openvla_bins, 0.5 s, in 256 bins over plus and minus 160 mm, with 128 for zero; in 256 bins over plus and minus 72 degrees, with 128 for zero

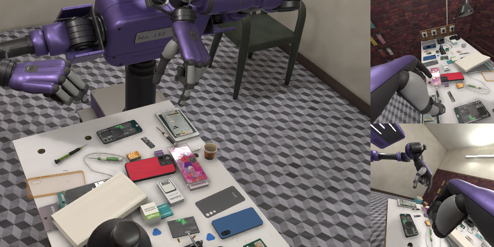R -354 -83 1532, 54 56 62, 84 -34 -42, 0, tips 37 77 141, 30 82 217, 11 76 130, -18 70 116, -39 68 105. L -55 -122 1585, -40 83 39, -62 -56 55, 83, tips 26 -7 218, 26 -156 220, 11 -76 129, -17 -70 116, -38 -69 104. Camera 1126, 8 -77 -64

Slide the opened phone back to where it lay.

111 117 108 128 128 128 0 128 128 128 128 128 128 128 128 128 128 128 128 128 128 128 128 128 128 128 128 128 125 128 128 128 128 128 128 128 128 128 128 128 128 128 128 128
